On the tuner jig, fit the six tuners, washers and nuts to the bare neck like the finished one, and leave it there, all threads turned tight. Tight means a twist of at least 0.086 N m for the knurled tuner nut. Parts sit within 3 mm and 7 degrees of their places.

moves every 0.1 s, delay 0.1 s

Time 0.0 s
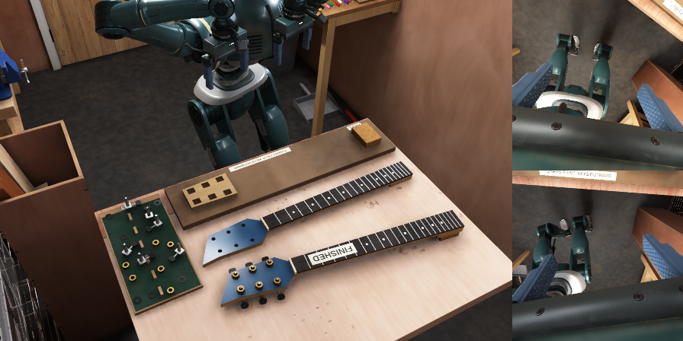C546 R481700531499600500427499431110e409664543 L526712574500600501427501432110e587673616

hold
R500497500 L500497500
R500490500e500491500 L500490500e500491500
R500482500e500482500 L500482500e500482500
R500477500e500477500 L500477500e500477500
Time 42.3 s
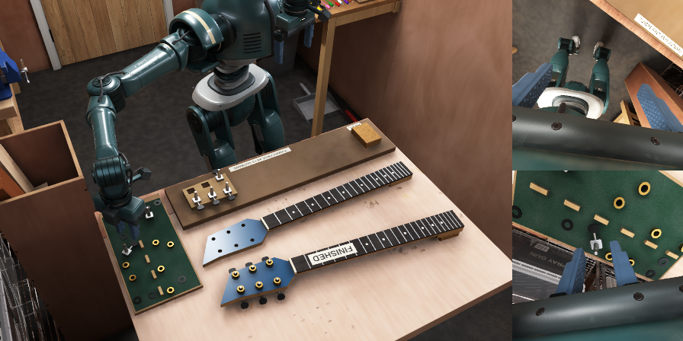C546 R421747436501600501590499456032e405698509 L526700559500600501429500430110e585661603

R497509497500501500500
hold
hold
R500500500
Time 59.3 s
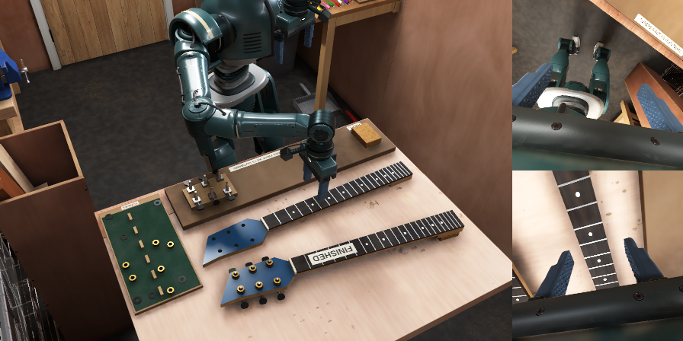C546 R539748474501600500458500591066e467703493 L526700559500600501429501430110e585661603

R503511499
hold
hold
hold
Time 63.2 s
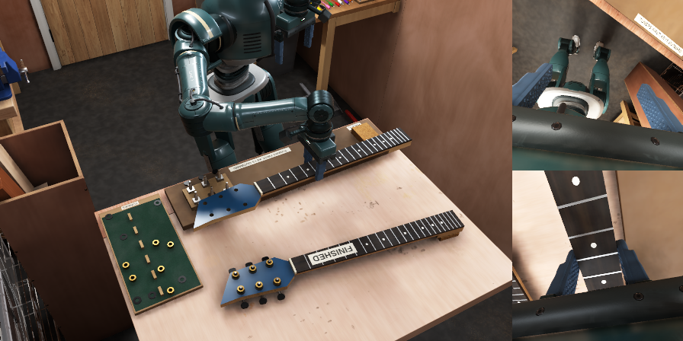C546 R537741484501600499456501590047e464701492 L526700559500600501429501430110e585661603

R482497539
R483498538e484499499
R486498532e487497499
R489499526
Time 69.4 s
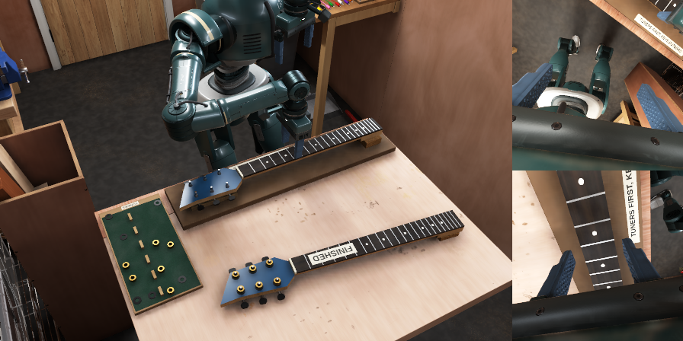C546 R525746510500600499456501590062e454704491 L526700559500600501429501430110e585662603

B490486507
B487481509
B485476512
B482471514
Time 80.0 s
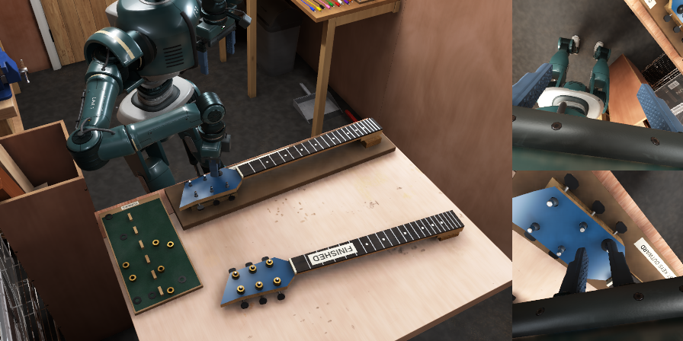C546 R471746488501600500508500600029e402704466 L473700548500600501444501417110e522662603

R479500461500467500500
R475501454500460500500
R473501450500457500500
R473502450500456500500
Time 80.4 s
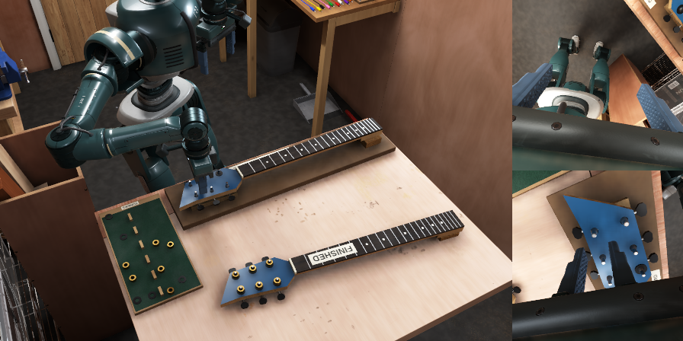C546 R462746471501600501461500592029e390703467 L473700548500600501444500417110e522662603

R473502451499456500500
R475502453499457500500
R477503458500461500500
R480508464500466501500
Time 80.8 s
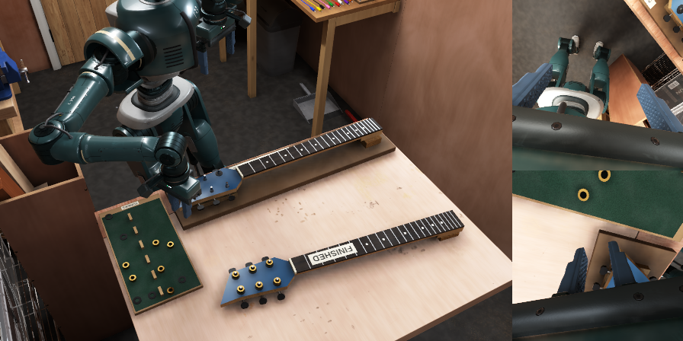C546 R451747451501600501415500552029e380702469 L473700548500600501444500417110e522662603

R485518473499471501500
R489526481499476500500
R494525489500485500500
R497520496500494500500
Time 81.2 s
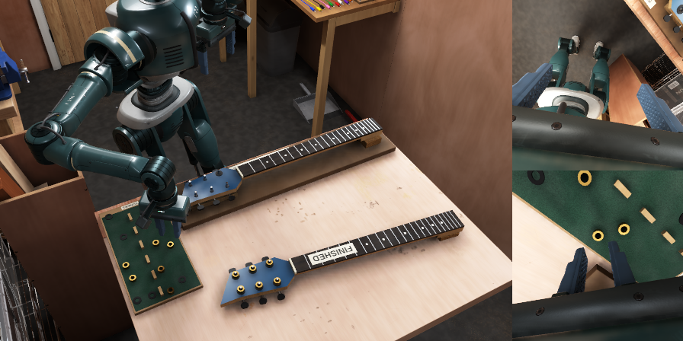C546 R445754441500600500401500516029e377703470 L473700548500600501444501417110e522662603

R500511500
hold
hold
R500506500
R500511499
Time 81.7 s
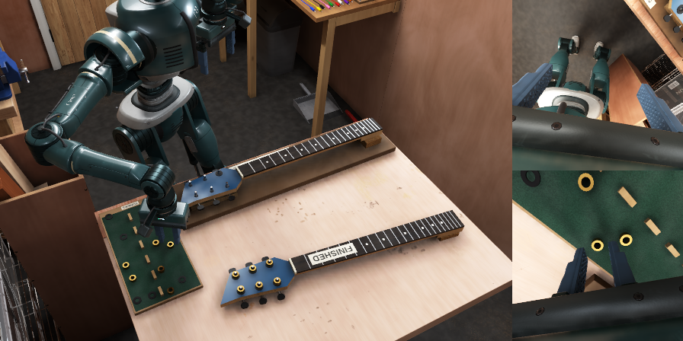C546 R445758440500600500401500514029e377704470 L473700548500600501444501417110e522662603

R500513500500499500500
R500511500
R500507500
hold
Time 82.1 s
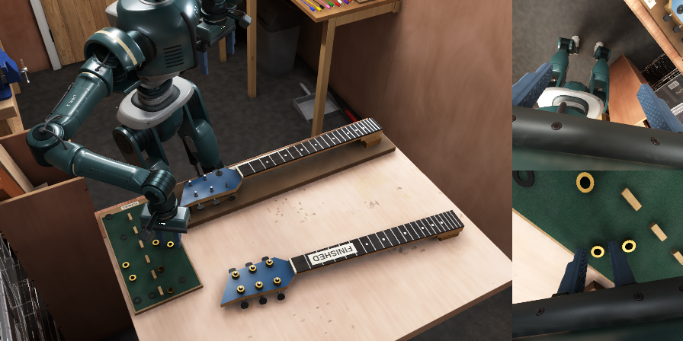C546 R445763440500600500401500513029e377704470 L473700548500600501444501417110e522662603

hold
R500500500500500500481
hold
hold
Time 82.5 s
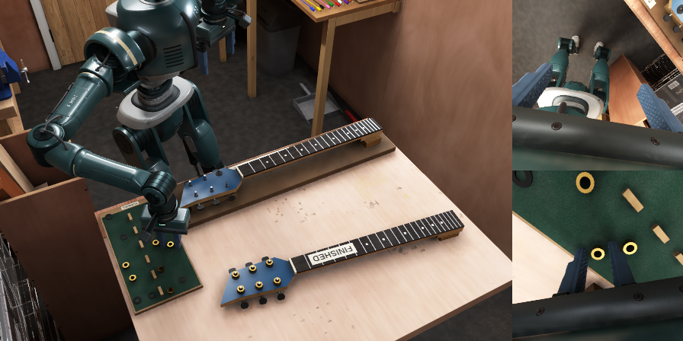C546 R445764440501600500401500513023e377705470 L473700548500600501444501417110e522662603

hold
hold
R500500500500500500494
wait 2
R500493500
R500484500500499500500
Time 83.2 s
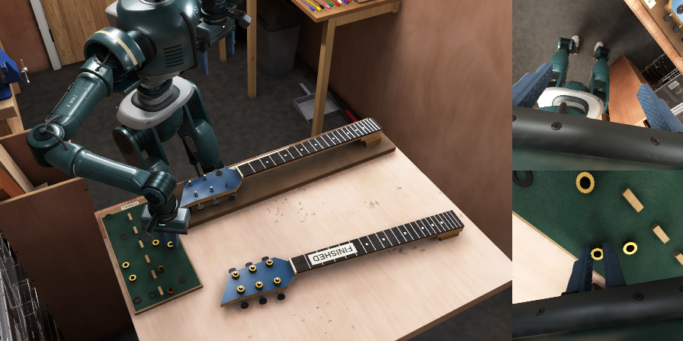C546 R445764440500600500401500513015e377705470 L473700548500600501444501417110e522662603

R502472503500494500500e500491499
R505464508500486500500
R510464517500476500500
R514471526500469500500
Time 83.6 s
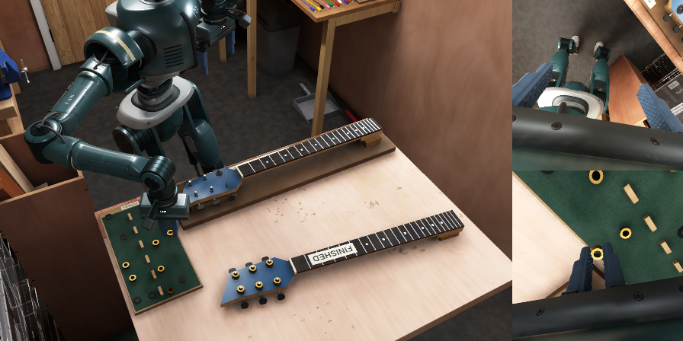C546 R446751442501600500400501499015e377702470 L473700548500600501444501417110e522662603

R519481534500466500500
R522491540500464500500
R525497545500461500500
R526499548500459500500
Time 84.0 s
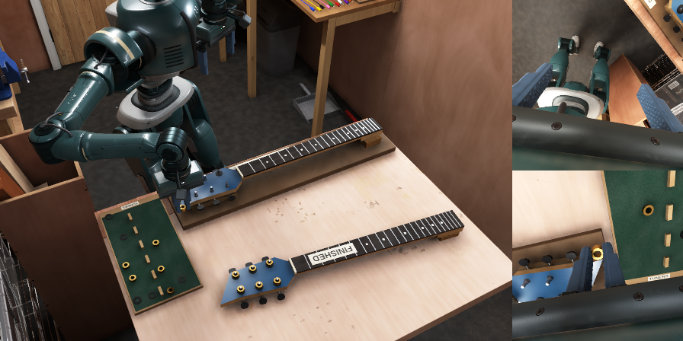C546 R454744457501600499413500450015e380701469 L473700548500600501444501417110e522662603

R527500550501458500500
R527500550501458500500e529500495
R525500546500462500500
R522500540500467500500
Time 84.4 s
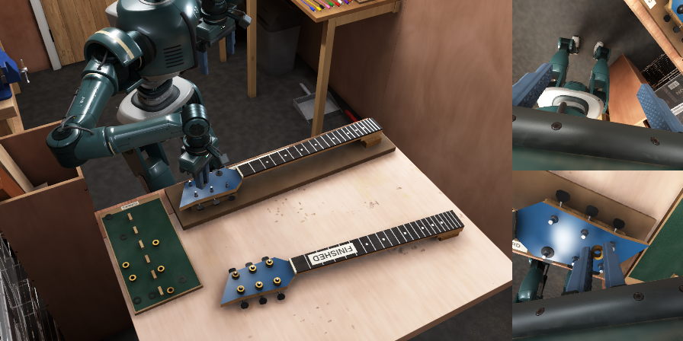C546 R465744478501600500457500410015e391702467 L473700548500600501444501417110e522662603

R517501532501477500500
R513501524501487500500
R510503518
R507506513
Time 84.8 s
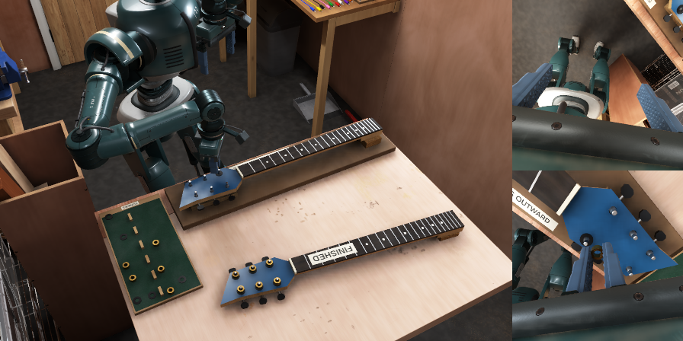C546 R472745490501600500486500401015e402703466 L473700548500600501444501417110e522662603

R504505508500500499500
hold
R500500500500500500500
hold
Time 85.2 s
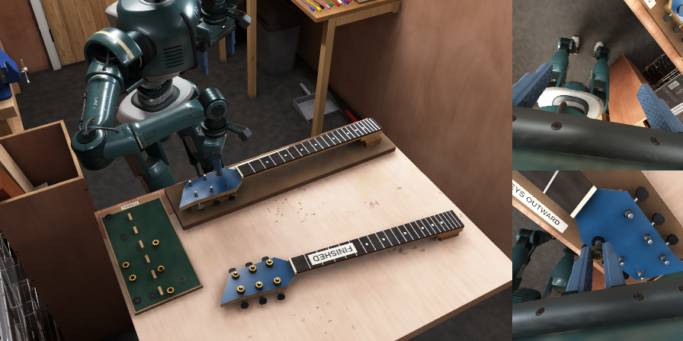C546 R474746493501600500486500401015e405704466 L473700548500600501444501417110e522662603

hold
hold
R500502499
R500504499
R500506499500500501500
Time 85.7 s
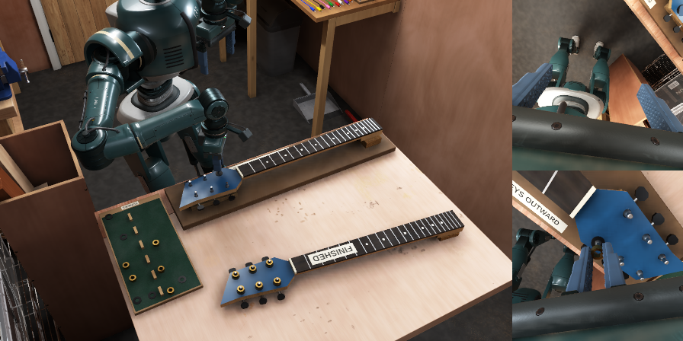C546 R474747493501600500486500401015e405704466 L473700548500600501444501417110e522662603

R500506500
R500505500
R500505500
R500505500
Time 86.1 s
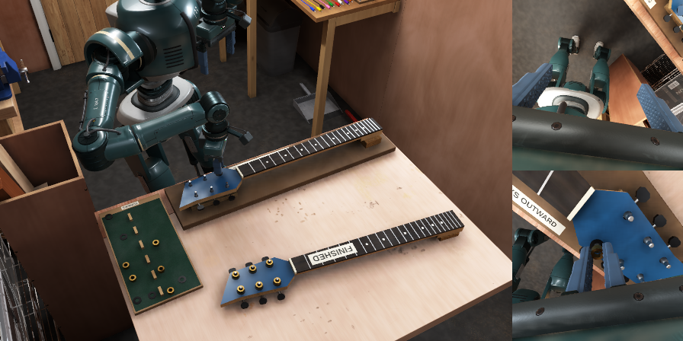C546 R474749493500600500486500401015e405705466 L473700548500600501444501417110e522662603

R500506500
R500505500
R500504500
R500502500
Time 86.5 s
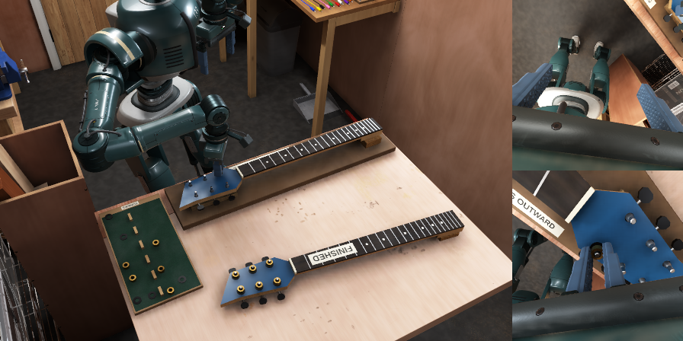C546 R474751493500600500486500401014e405706467 L473700548500600501444501417110e522662603

hold
R500500500
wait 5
R500500500500523500500
R500500500500547500500
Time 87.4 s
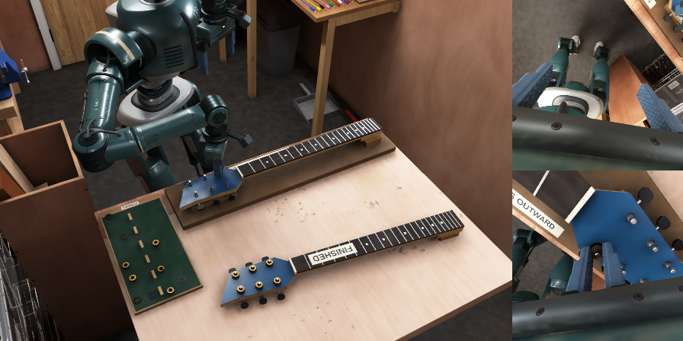C546 R474751493500600500486500401014e405706467 L473700548500600501444501417110e522662603

R500500500500558500500
R500500500500557500500
R500500500500558500500
R500500500500558501500
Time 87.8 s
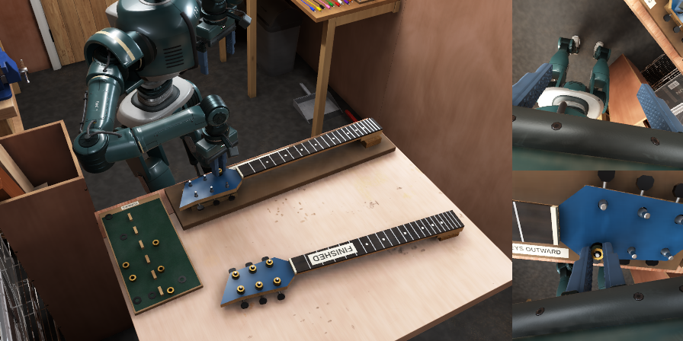C546 R474751493500600500423500436014e405706467 L473700548500600501444501417110e522662603

R500500500500558501500e502498500
R500500500500558500500
R500500500500559500500
R500500500500559500500
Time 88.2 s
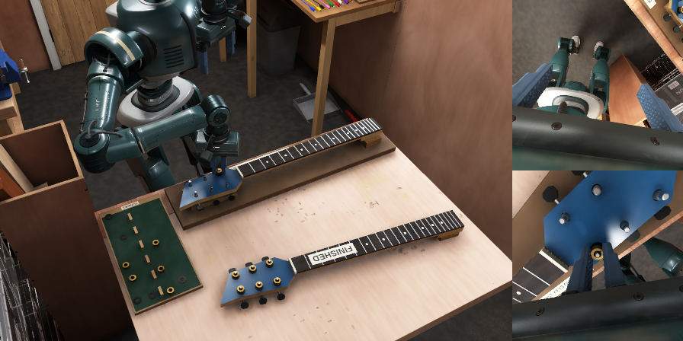C546 R474751493500600500401500514014e405706467 L473700548500600501444501417110e522662603

R500500500500559501500
R500500500500558501500
R500501500500558500500e500498500
R500501500499558500500
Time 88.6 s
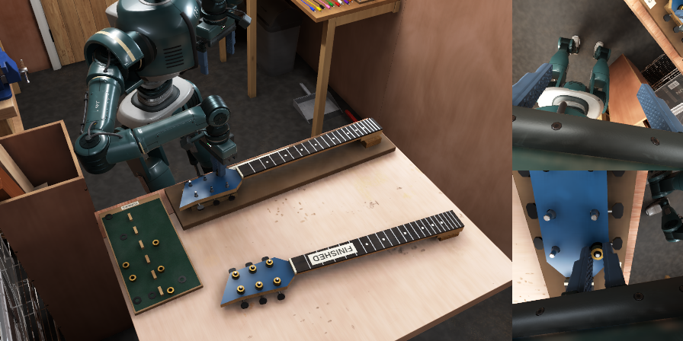C546 R474751493499600501446499584014e405707467 L473700548500600501444501417110e522662603

R500501500500558500500
R500501500500558500500
R500501500500559500500
R500501500500559501500
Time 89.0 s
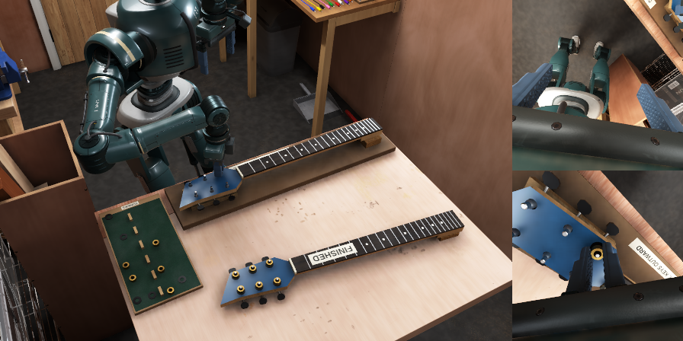C546 R474751493500600501526499597014e405707467 L473700548500600501444501417110e522662603

R500501500500558501500
R500501500500558500500e500497500
R500501500500558500500
R500501500500558500500
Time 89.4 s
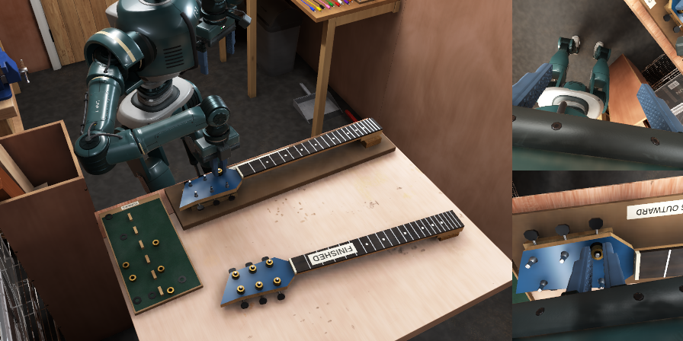C546 R474751493500600501589500545014e405708467 L473700548500600501444501417110e522662603

R500501500500558500500
R500501500500559500500
R500501500500559500500
R500501500500554500500
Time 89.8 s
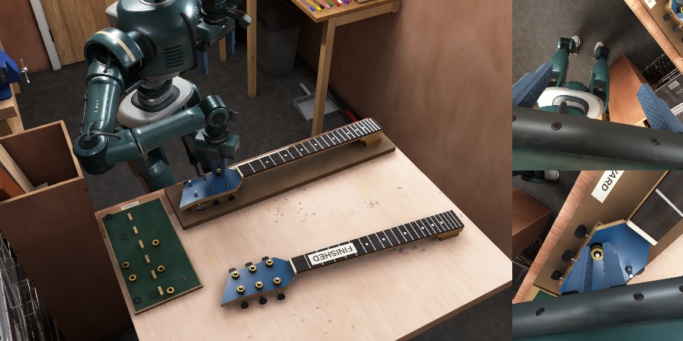C546 R474751493501600500593499463014e404708467 L473700548500600501444501417110e522662603

R500501500500534500500
R500501500500514500500
hold
hold
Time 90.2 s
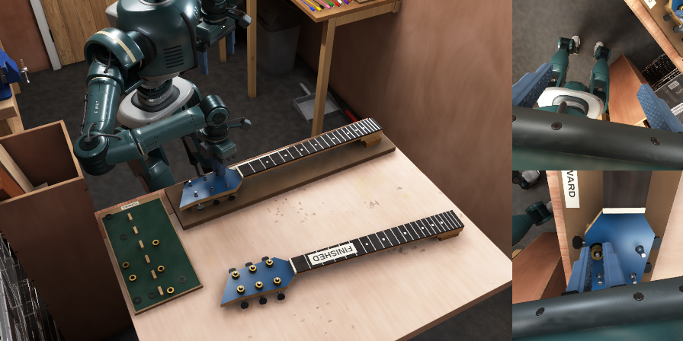C546 R474751493501600500562499421014e405709467 L473700548500600501444501417110e522662603

R500501500500475500510
R500501500500450500500
R500500500500439500500e501496500
R500499499499439500500
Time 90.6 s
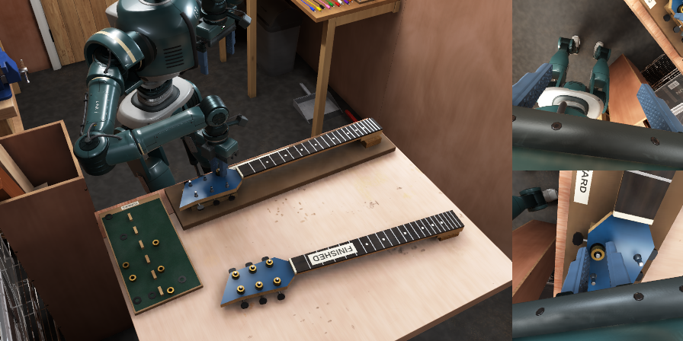C546 R474752493501600500585499447024e404709467 L473700548500600501444501417110e522662603

R500499499499438500500
R500500500500437500500
R500500500500438500500
R500500500500438500500
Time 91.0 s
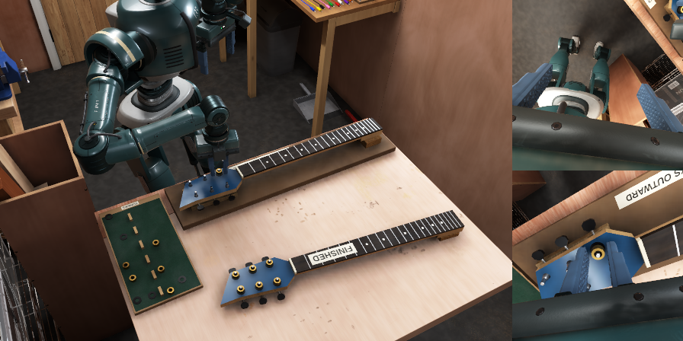C546 R474752492500600500595500532024e405708467 L473700548500600501444501417110e522662603

R500499500499439500500
R500500500499439500500e498496499
R500500500500438499500
R500500500500438500500
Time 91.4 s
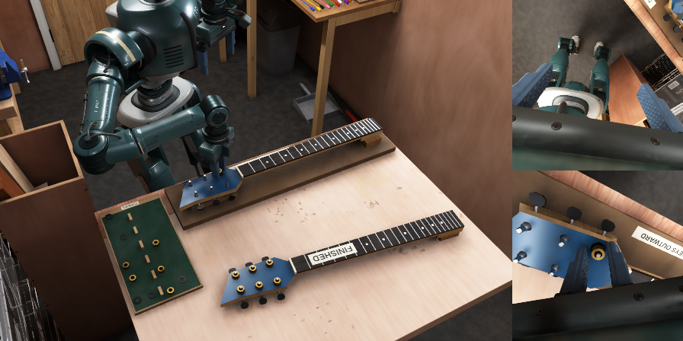C546 R474751493501600499535500594024e404707467 L473700548500600501444501417110e522662603

R500500500500438500500
R500500500499438500500
R500500500500438500500
R500499500500439500500
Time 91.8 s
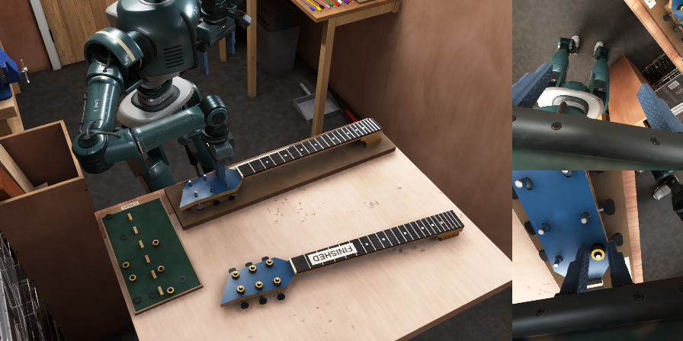C546 R474752493501600500448501585024e404707467 L473700548500600501444501417110e522662603

R500500500500439500500
R500500500499438500500e501497500
R500500500499438500500
R500499500500438500500
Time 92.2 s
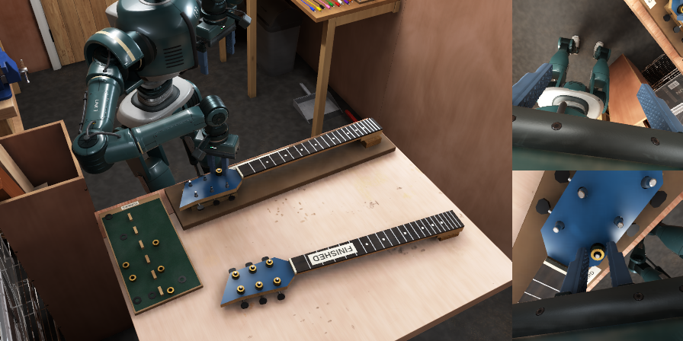C546 R474751493501600500401501514024e404707467 L473700548500600501444501417110e522662603

R500500500500438500500
R500500500500438500500
R500500500499438500500
R500500500499439500500
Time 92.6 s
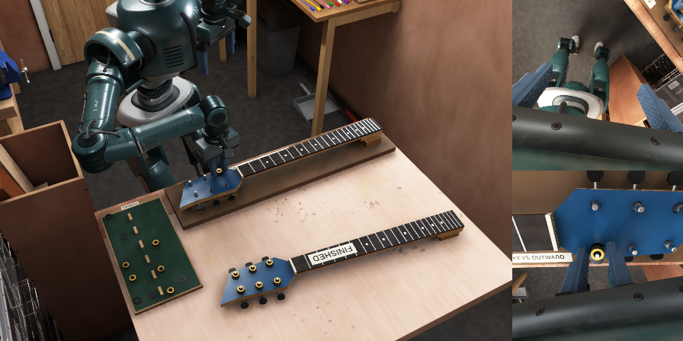C546 R474751493501600501428501431024e404706467 L473700548500600501444501417110e522662603

R500500500500438500500e501497500
R500500500500446500485
R500500500500488500500
R500500500500533500500
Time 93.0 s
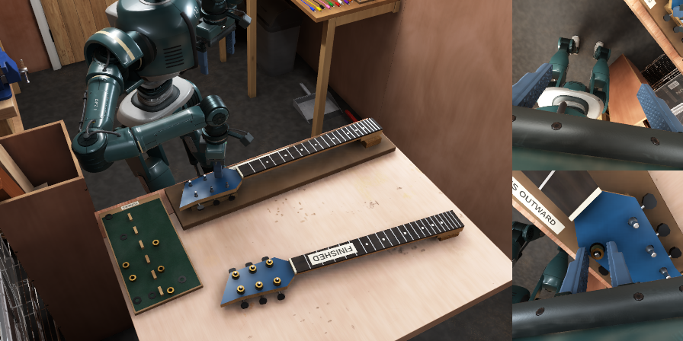C546 R474751493501600501504501400024e404706467 L473700548500600501444501417110e522662603

R500500500500556500500
R500500500500561500500e500499500
R500500500500562500495
R500500500501562500500
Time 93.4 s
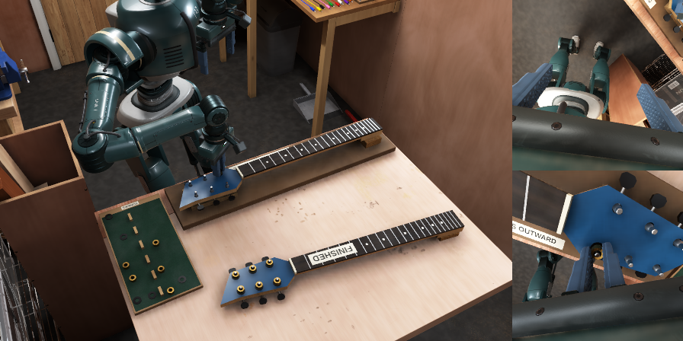C546 R474751493501600500444501417014e404706467 L473700548500600501444501417110e522662603

R500500499501562500500
R500500499501562500500
R500500500500562500500e500499500
R500500500500562500500
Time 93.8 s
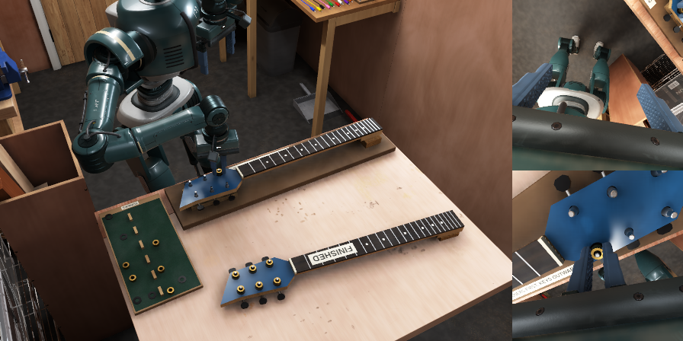C546 R474751493501600501400501492014e404707467 L473700548500600501444501417110e522662603

R500500499500562500500
R500500499500562500500
R500500499500562500500
R500500500500562500500e501499500
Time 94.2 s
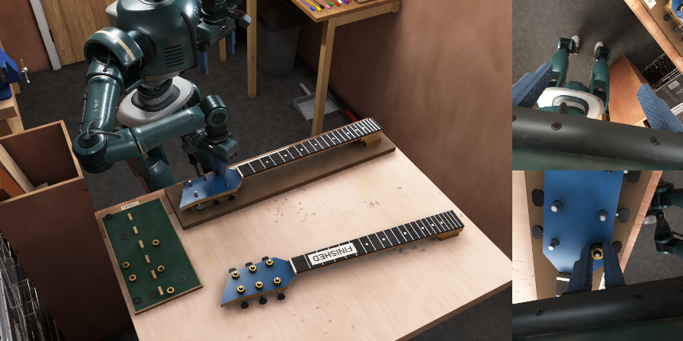C546 R474751493501600500431500572014e404707467 L473700548500600501444501417110e522662603

R500500500500562500500
R500500500500562500500
R499500500500562500500
R499500500500561500500
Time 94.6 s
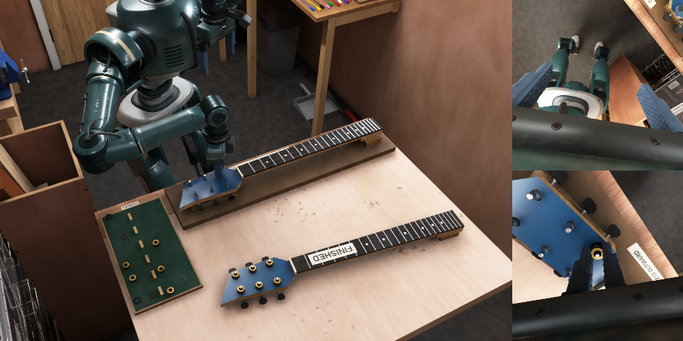C546 R474751493501600500514500599014e404707467 L473700548500600501444501417110e522662603

R500500500500561500500e498498499
R500500500500562500500
R500500500500562500500
R500500500501562500500
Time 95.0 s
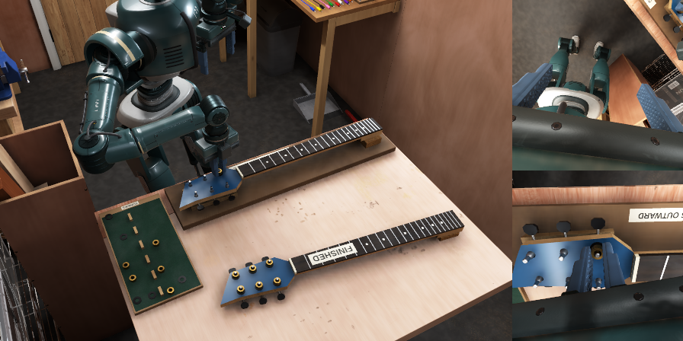C546 R474751493501600500585500552014e404707467 L473700548500600501444501417110e522662603

R500500500501562500500
R500500500500562500500
R500500500500562500500e501498500
R500500500500557500500
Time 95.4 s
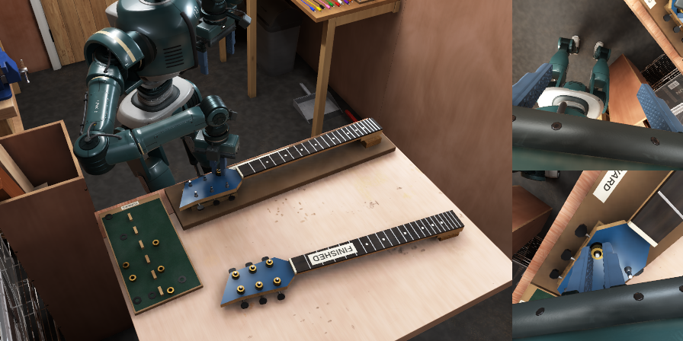C546 R474751493500600500594500466014e405708467 L473700548500600501444501417110e522662603

R500500500500537500500
R500500500500515500500
hold
hold
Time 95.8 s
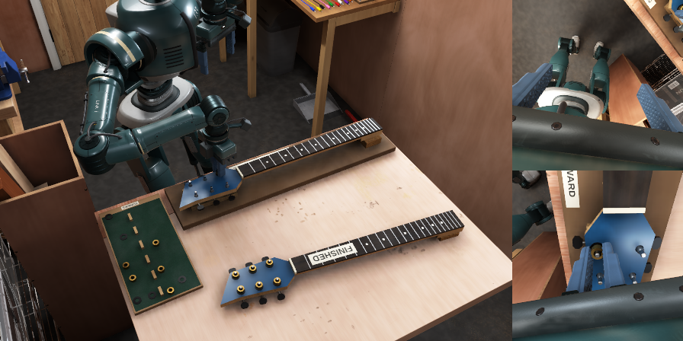C546 R474751493500600500562500422014e405708467 L473700548500600501444501417110e522662603

R500500500500475500510
R500500500500450500500
R500500500500439500500
R500500500500438500500
